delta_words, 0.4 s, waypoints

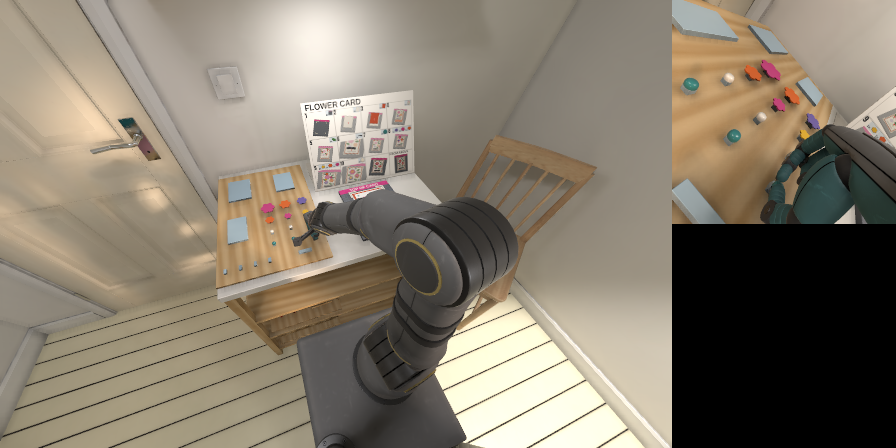R -75 561 434, -1 100 4, -39 -4 92, 2, tips 15 27 90, 16 45 92, 5 37 55. Base. Head -18 50. Camera 578, 0 77 64, 100 0 0

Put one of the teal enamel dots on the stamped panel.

R right 2 up 4 away 1 tipaway 0 close 1t500503499i500496498m500500500 B500500500 E501500
